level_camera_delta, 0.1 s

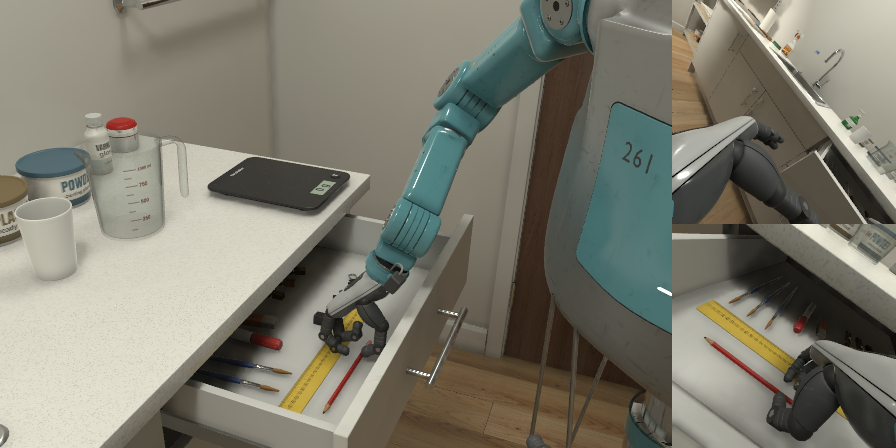R 39 647 821, 16 96 -25, -89 24 38, 10, tips 18 31 107, 17 67 107, 6 45 71. L 158 521 473, -49 16 86, 81 -27 52, 96, tips 15 12 123, 21 -106 124, 4 -106 125. Camera 650, 0 46 89, 100 -1 0

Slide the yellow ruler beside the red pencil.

R500480501500500499501t500500500i500502501m500500501 L500500500
